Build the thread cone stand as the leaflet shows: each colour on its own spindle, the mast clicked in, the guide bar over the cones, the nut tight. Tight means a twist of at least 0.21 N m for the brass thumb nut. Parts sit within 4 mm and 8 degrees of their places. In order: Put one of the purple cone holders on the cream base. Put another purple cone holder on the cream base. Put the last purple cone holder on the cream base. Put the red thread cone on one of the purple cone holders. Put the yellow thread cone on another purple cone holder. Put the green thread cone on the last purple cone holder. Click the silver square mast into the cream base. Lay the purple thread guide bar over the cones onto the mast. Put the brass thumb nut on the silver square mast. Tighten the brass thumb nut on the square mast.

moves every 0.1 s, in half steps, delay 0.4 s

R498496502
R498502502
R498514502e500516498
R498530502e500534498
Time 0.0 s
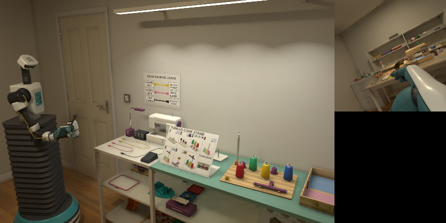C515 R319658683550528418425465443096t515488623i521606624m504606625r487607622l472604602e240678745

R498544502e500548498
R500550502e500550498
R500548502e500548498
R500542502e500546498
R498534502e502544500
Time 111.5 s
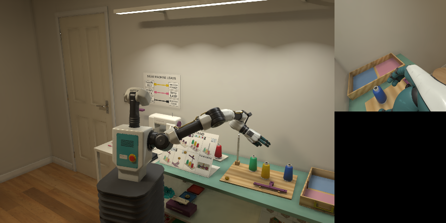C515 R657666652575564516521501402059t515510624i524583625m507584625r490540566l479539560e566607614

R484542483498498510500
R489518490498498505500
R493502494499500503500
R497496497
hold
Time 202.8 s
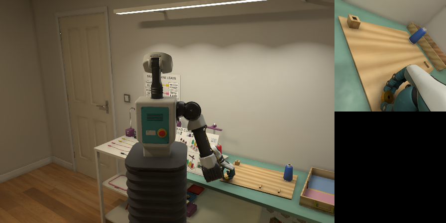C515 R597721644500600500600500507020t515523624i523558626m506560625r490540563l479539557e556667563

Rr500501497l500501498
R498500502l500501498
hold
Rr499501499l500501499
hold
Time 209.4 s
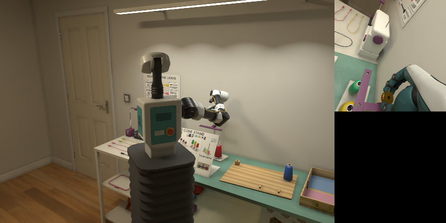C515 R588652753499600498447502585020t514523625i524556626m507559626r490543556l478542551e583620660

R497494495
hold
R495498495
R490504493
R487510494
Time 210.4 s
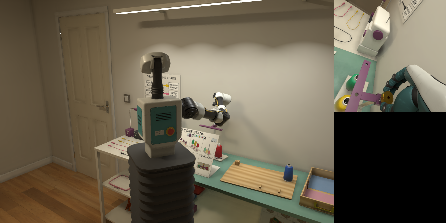C515 R591656754501600500446500584020t515523625i524556626m507559625r490543556l478542551e583620659

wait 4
R497498495499502502500
R497500495
R497504495
R497504495500506500500
R501502496501532498500
R501498496501560498500
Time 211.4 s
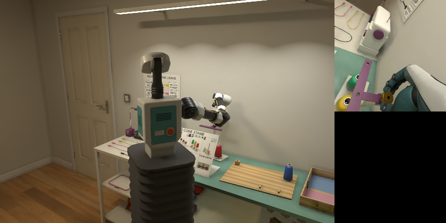C515 R591658754500600500446500584020t515523625i524556626m507559625r490543556l478542551e583621659

R501496496500574500500
R501498498502580501500
R501498498500582500500
R499498496500588500500
R501498496500598500500
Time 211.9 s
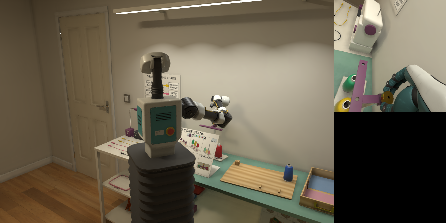C515 R591659754500600500466500594020t515523625i524556626m507559625r490543556l478542551e587622653

R501498496500606500500
R501498496500606500500
R500498494499608498500
R500498494499606498500
R498498493498600499500
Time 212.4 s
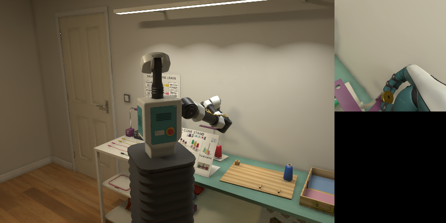C515 R592659754499600500540500591020t515523625i524557626m507559626r490543556l478542551e583630652

R498498493498590499500
R496498493499576498500
R495496495499546498500
hold
hold
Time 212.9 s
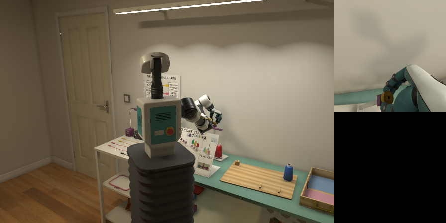C515 R593659753499600501598501522020t515523625i524557626m507559626r490543556l478542551e556635670

Rt502518495i498491497m499490495
R491498495t501509499i499496499m500495498
R487496496500496500500t500499500i500501500m501500500
R487496496499470502500t500497500i500502500m500502500
R490498497499442502500t500495499i499503499m500503499
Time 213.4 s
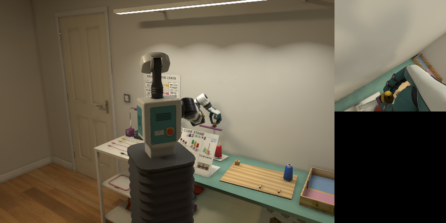C515 R594659753501600501599500487020t515523625i524557626m507559626r490543556l478542551e547627679

R493498496500424500500t500493500i499511499m499509499r500498502l500499502
R497496497500410500500t500499500i500511498m499509499r500499504l501498503
R499494498500400500500t500503500i499510498m499508499r500498507l501498505
R501494496500394500500i500502500m500501500l500499504
R499494496501394502500i500498500r500500504
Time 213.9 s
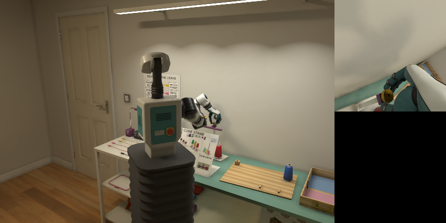C515 R592659753500600500600500507027t515521624i525563627m507564626r490543556l478542551e552633674

R499494496501394502500i500497501r500500502l500500502
R497494495501400502500t500501500m500499500r500500502
R497492497501408502500m500499500l501500502
R498492499501418502500r500500502
R500494500502422501500r500499501
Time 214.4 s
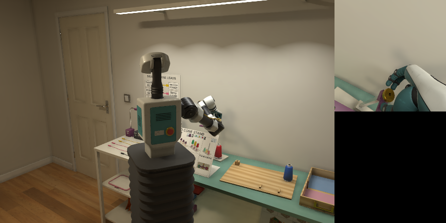C515 R592660753501600500558500581036t515522624i524573625m506572625r490541563l478539557e578635654

R502494501502424501500l500500501
R502494499500426500500
R497496497499446502500
R495496496500474500500
hold
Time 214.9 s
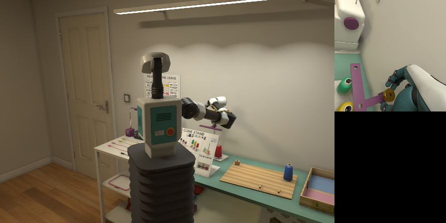C515 R592659752500600500481500598033t515523624i524571626m506571625r490541566l479539559e591620649

hold
hold
R499498498502500501500t500508500i500494500m500491500
R498498499t500511500m500490500
R498498499500502500500t500509500i500494500m500494500
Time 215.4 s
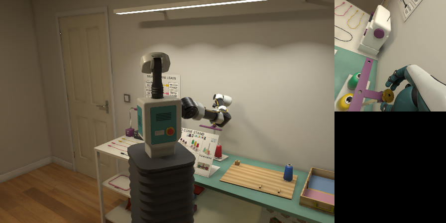C515 R592659753500600500446500584033t515523624i524571626m506571625r490540566l479539560e585621657

R499498498500508500500t500498500i500494500m500500499
R499498498500532500500t500506498i500497499m500495498
R499498498501558498500t501514496i499495498m499492497r500500497l500500497
R499496498501572498500t501515496l501500497
R497496497502576501500r500500497
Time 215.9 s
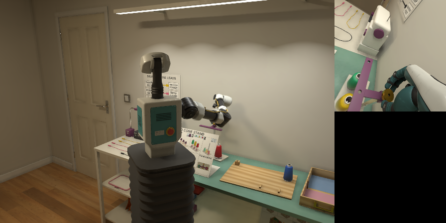C515 R592659753500600500447500585023t515527625i524565626m506565626r490540566l479539560e585621657

R496496499502578501500t502515496i499494498m500492497r500500497l501501498
R496496499500584500500t502517495i499493498m500491497l501500498
R496498499500592500500m500490496r500500497l500500498
R498496499500602500500r500500497l500500498
R498496499500606500500t502517495l500500498
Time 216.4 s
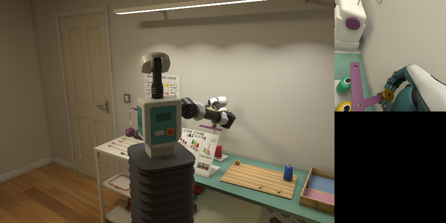C515 R592659753500600500492500600021t515528624i524564625m506565626r490540563l479539557e591621648

R496496499498606499500
R496496499498606499500m500491497r500501498l500501498
R496496499498598499500
R496496499498586499500
R497496497498576499500r499501499l500501499
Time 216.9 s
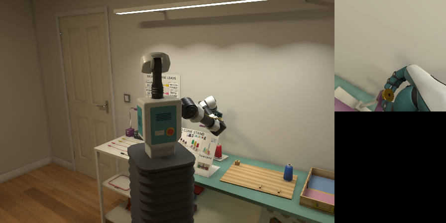C515 R592659753500600501562499579021t515528624i524563625m506564625r490540559l479540554e574636657

R497496497498554499500
R497496497500526500500
R497496497500506500500r500502499
hold
hold
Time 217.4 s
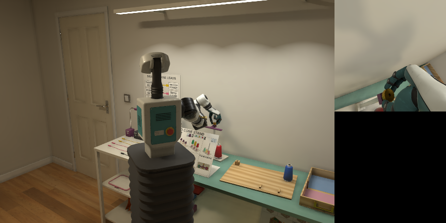C515 R592660753500600500600500498021t514528624i524563625m506564626r490541557l478541551e549631676

Rt502512497i499495499m500493498
R497496497500494500500t501504499i500499499m500498499
R497496497500470500500t500499500i500501500m500501500r500499500
R497496497500442500500t500496500i500503500m500503500
R499496496499424502500t500494500i500506500m500506500r500499501l500500501
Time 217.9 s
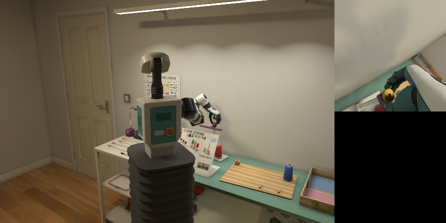C515 R592660753501600500599499487021t514528624i524563625m506565626r490543556l478542551e547627679

R499496496499410502500m500505499r500498503l500499501
R499496496502400501500t500498500m500503499r500499506l501498505
R499496496502394501500l500499503
R499494496499394502500t501501500m500499500r500500503l500499503
R497494497499394502500r500500502l501498503
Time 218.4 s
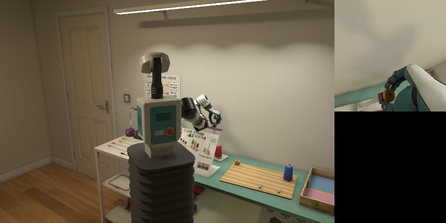C515 R592660753501600500598499522028t514525624i524567625m506569626r490542556l478542551e555636671

R497494497501400502500r500500502
R497494497501408502500r500500502l501499502
R498494499501418502500r500500502l500500501
R500494500501422502500r500500502
R502494499501426502500r500500502l500501501
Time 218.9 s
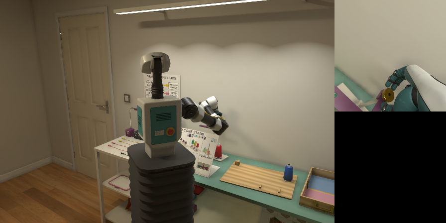C515 R592660753501600499541500591033t515523624i524570625m506571625r490540562l478539556e583631652

R501496498502428501500
R496496499502446501500l500501501
R494496498500474500500
hold
hold
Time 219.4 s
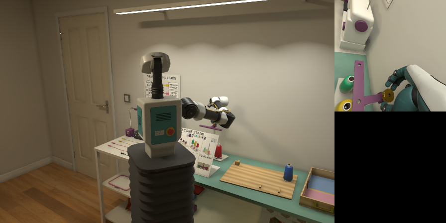C515 R592659753500600500468500595032t515523624i524570625m506571625r490540565l479538558e589621651

R500496494500500500500
R499496496
hold
hold
Rt500508500i500493500m501492500
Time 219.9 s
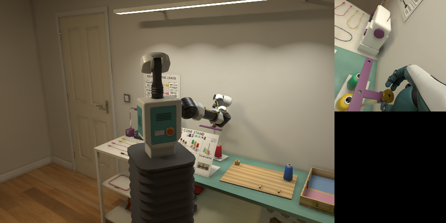C515 R592660753500600500446500584032t515523624i524570625m506571625r490540566l479539559e584621657

Rt500502500i499500500m500499500
R499496498500502500500t500507499i499498500m500497499r500500498l500500499
R499496498500508500500t501512497i499497499m500497498r500500497l501500497
R499496498501532498500t501516495i499493498m500494497
R497496497501558498500r500500497l501501497
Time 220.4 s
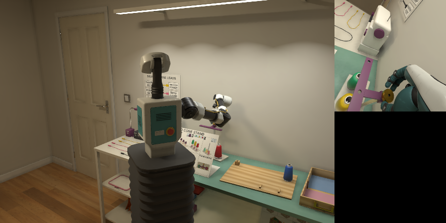C515 R592660753500600500446500584027t515525624i524567625m506567626r490540566l479539559e584621657

R494494498500572500500t501515496i499494499m500495499r500500497
R494494500502576501500l500500498
R494494500502576501500t503514497m500494499r500500497l500500498
R496496501501584498500t504515496l500500498
R496496501501594498500r500501497l500501498
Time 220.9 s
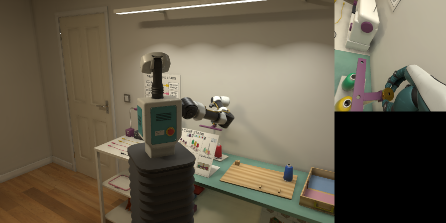C515 R592660752500600499472501596021t514529623i523566624m506565624r490540562l479540556e589621652

R496496501500602500500
R497496503500606500500
R497496503499606498500i500494498r499501498l500501498
R496496501499606498500
R496496501499598498500
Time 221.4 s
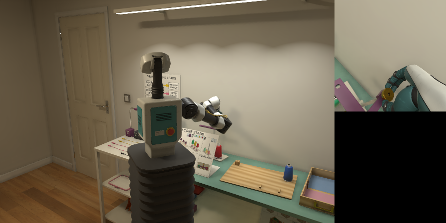C515 R592660752500600500546500589021t514529624i523565625m506564624r490541558l479540553e585630650

R496496501499586498500t504516495r500502499
R498496501498576499500
R498496501500554500500
R498494499501526498500
hold
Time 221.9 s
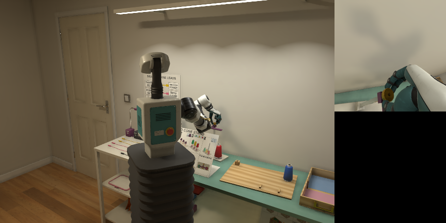C515 R592660753500600500598500519021t514528624i524564625m506564624r490542556l478542551e557636669

R498496499
R498496499500500500500t506516496
hold
Rt504511497i499496499m500496498
Rt501503500i500499500m500499500
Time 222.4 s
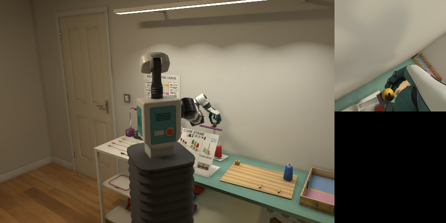C515 R592660753500600500599500487021t513529624i524565625m506564625r490543556l478542551e547627679

R498496499500492500500t499499500i500501500m500501500
R498496499500464500500t500497500i500503500m500503500
R498496499499436502500t500497500i500504500m500504500
R497496495499418502500i500502500
R498494493500408500500t500498500m500502500
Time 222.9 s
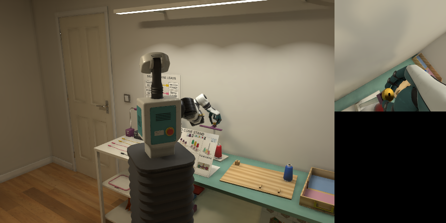C515 R592660753501600500599499487022t513527624i524565625m506565625r490543556l478542551e547627679

R497494495500400500500t501499500i500501500r500499502l500499501
R497494497500396500500t501499500m500501500r500498506l500498505
R497496497500392500500r500498506
R497496497499394502500t501499500i500501500
R497494497501400502500m500501500r500500503l501500502
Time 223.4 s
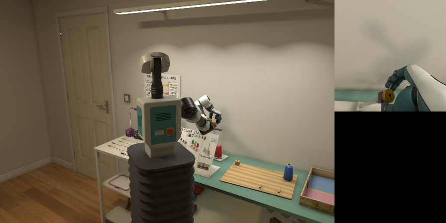C515 R592660753501600500587500549030t513524624i524568625m506569625r490543556l478542551e561638666

R499494498501410502500r500500502
R499494498501418502500r500500502l500500502
R500494500501424502500r500500502l500500502
R502494501499426502500
R501496498499428502500l500500502
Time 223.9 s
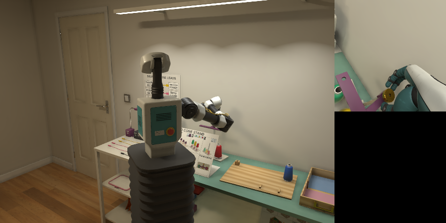C515 R592660753501600500514500599032t515523624i524570625m506570625r490541563l478540556e587627649

R496496499502450501500r500499501
hold
R497498495500496500500r500499501l501500500
hold
hold
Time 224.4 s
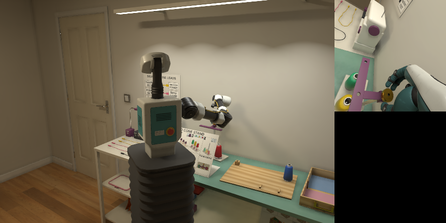C515 R592659753500600500450500587032t515523624i524570625m506571625r490541565l478539559e586621655

R497496495t500510500i500491500m500490500
R497496495499502498500t501503500i500500501m500499500
Rt501508498i499499499m500498499r500501498l500500499
R497496497500508500500t502512496i499499498m500499498r500500497l500500497
R499496498500532500500t502515496i499495498m500496498r500500497
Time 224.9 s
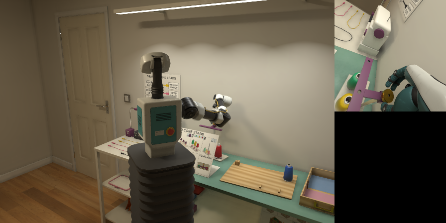C515 R592660753500600500446500584032t515523624i524570625m506571625r490540566l479540559e584621658

R497494497500558500500t502515496i500494499m500495499r500500497l501500497
R494494498502572501500r500500497
R494494498502576501500m499495499r500500497l501501498
R496496499500576500500t502514496i499495499m499493498r500500497l500500498
R496496501501584498500i499494499l500500498
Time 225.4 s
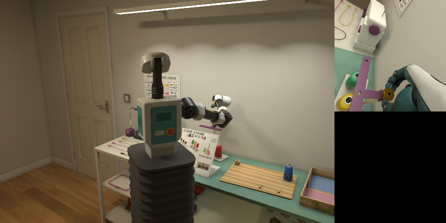C515 R592660752500600499460501592023t515528623i523566624m506566623r490540563l479540557e586621655

R498496501501594498500r500501497l500500498
R498496499501604498500t502515496l500501498
R498496499500606500500
R498496499498606499500r499501499l500501499
R499496498498606499500
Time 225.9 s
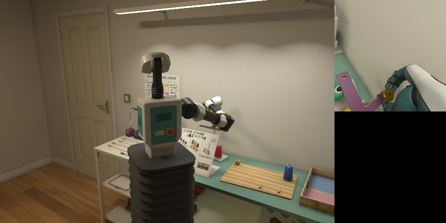C515 R592660752500600500529500596021t515529623i523565625m506566624r491540559l479540553e588626649

R499496498499600498500
R499496498497590497500r500501499
R497496495497580497500
R497496495499552498500
R497496495498522499500t503514497i499496499m500494498r500501499
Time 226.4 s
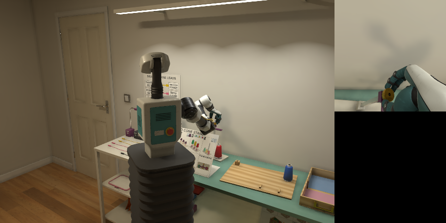C515 R592660753498600501594501534021t515529624i523564625m506565624r490542557l478541551e562638665

Rt502510498i499497499m500496499
hold
R497496495500500500500
Rt501506499i500498500m500497499
Rt500501500i500499500m500499500
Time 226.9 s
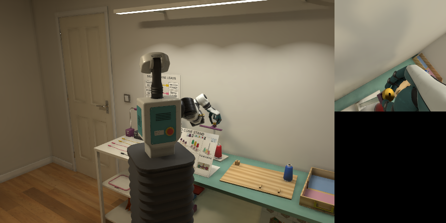C515 R592660753500600500599500487021t515529624i523565625m506566625r490543556l478541551e547628679

R499496496500488500500t500498500i500501500m500502500
R499496496500462500500t500496500i500504500m500504500
R499496496500438500500
R499496496502420501500m500502500
R499496498502406501500t500498500r500499504l500500502
R499494498502398501500i500501500r500499503l500499503
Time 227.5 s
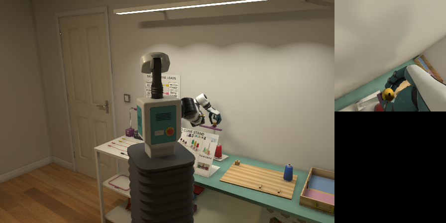C515 R592660753500600499600500493025t515527624i523566625m506567625r490543556l478541551e547628678

R499494498500394500500m500501500r500498507l501498506
R497494497500394500500r500499504
R496494499501394502500l500500503
R496494499501400502500r500500502l500500502
R498492499501412502500l500500502
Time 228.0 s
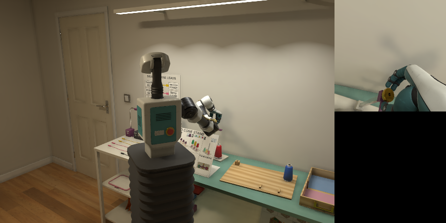C515 R592660753501600499575500566031t515524624i523570625m506570625r490542559l478541554e567638661

R498494499501420502500r500500502
R500494500501424502500r500500502
R502494501501426502500
R500496500501430502500
R496496499502454501500
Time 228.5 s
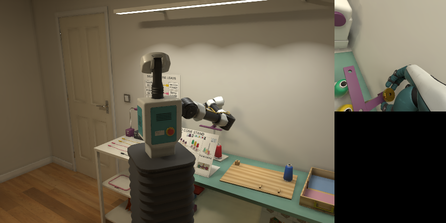C515 R592660752501600499498501600032t515523624i523570625m506571625r490541564l479539559e590624649

R495496496500480500500
hold
hold
hold
hold
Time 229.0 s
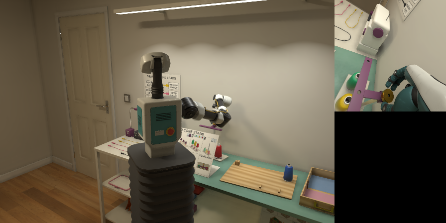C515 R592660753500600500447500585032t515523624i523570625m506571625r490541566l479539559e585621657

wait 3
Rt500510500i500490500m500489500
R499496498502502501500t501504500i500499500m500499500
Rt501500500i500497500m500497500
R497496497500508500500t500503499i500499500m500499500
R499498498501532498500t500510498i500494499m500494499r500500499l500500499
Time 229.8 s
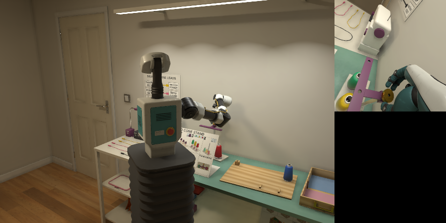C515 R592660753500600500446500584032t515523624i523570625m506571625r490541566l479539559e584621658

R499498498501558498500t501517496i499492498m500492497r500500497l500500497
R497496497500570500500t502519495i499492498m500492497l501500497
R495496496500576500500i498492498r500500497
R496496499502578501500i498491497r500500497l501501498
R496498499502584501500l500500498
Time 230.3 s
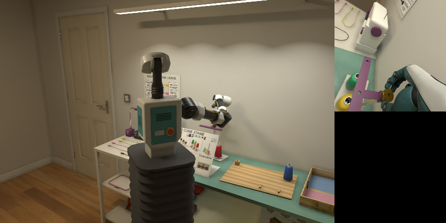C515 R592660753500600500455500589023t515526624i524565625m506565625r490541565l479539559e586621655

R496498499500594500500r500500497l500500498
R496496499500602500500t504517495l500500498
R496496499500606500500r500501497l500501498
R498498499498606499500
R496498499498606499500
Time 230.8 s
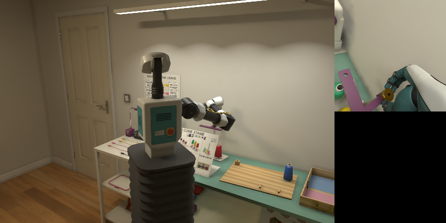C515 R592660753500600500521500598021t514528624i524564625m506564625r490541561l479540555e589626649

R496496499498600499500i499492498r499501498l500501498
R496496499498586499500
R496496499498576499500
R496496499498556499500
R496496499498526499500
